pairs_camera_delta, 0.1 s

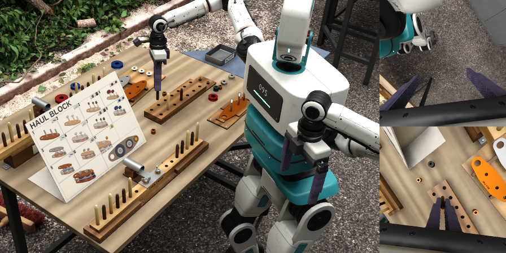R -130 -159 2138, -4 89 46, -22 -46 86, 11. L 297 154 1454, -5 79 61, 40 58 -71, 128. Base. Camera 1319, 5 -79 -61

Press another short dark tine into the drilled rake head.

R: position x=-17 y=+32 z=-55 rotation rx=-3.2 ry=-0.4 rz=-0.1 grip=-11 | L: position x=+0 y=+0 z=+0 | base forward=+0 left=+0 turn_left=+0.0
